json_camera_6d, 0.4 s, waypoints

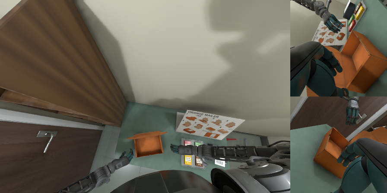R 256 415 779, -25 20 95, -97 -3 -25, 72, tips 15 3 124, 21 91 125, 4 90 125, -13 91 122. L -132 435 747, 18 -23 96, -96 17 22, 36, tips 15 -21 125, 21 -72 125, 4 -73 125, -13 -73 122. Base. Head -12 69. Camera 1809, 0 -36 -93
{"right": {"position": [0.256, 0.415, 0.779], "rotation": [0.025, 0.980, -0.195, -0.968, -0.025, -0.248], "gripper": 0.072, "thumb": [0.015, 0.003, 0.124], "index": [0.021, 0.091, 0.125], "middle": [0.004, 0.090, 0.125], "ring": [-0.013, 0.091, 0.122]}, "left": {"position": [-0.132, 0.435, 0.747], "rotation": [0.216, 0.958, 0.190, -0.959, 0.171, 0.224], "gripper": 0.036, "thumb": [0.015, -0.021, 0.125], "index": [0.021, -0.072, 0.125], "middle": [0.004, -0.073, 0.125], "ring": [-0.013, -0.073, 0.122]}, "base": [0.000, 0.000, 0.000], "head": [-0.211, 1.201]}

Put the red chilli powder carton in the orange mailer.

{"right": {"position": [0.383, 0.416, 0.784], "rotation": [-0.144, 0.925, -0.352, -0.990, -0.138, 0.043], "gripper": 0.072, "thumb": [0.015, 0.003, 0.125], "index": [0.021, 0.091, 0.125], "middle": [0.004, 0.090, 0.125], "ring": [-0.013, 0.091, 0.122]}, "left": {"position": [-0.138, 0.424, 0.744], "rotation": [0.425, 0.904, 0.046, -0.873, 0.396, 0.287], "gripper": 0.036, "thumb": [0.015, -0.021, 0.125], "index": [0.021, -0.072, 0.125], "middle": [0.004, -0.073, 0.125], "ring": [-0.013, -0.073, 0.122]}, "base": [0.000, 0.000, 0.000], "head": [-0.211, 1.201]}
